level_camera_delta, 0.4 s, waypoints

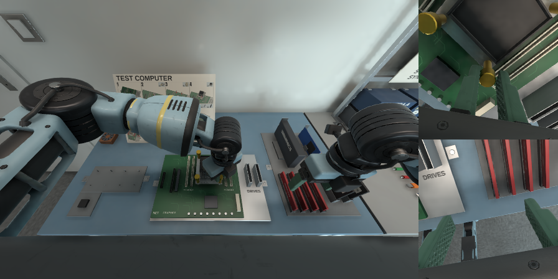R 271 367 146, 0 100 0, 100 0 1, 84. L 39 451 212, 0 100 0, 83 0 56, 21. Base. Head 0 50. Camera 525, 0 77 64, 100 0 0

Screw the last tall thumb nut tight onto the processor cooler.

R500500500 L500500500500500500479 E500500
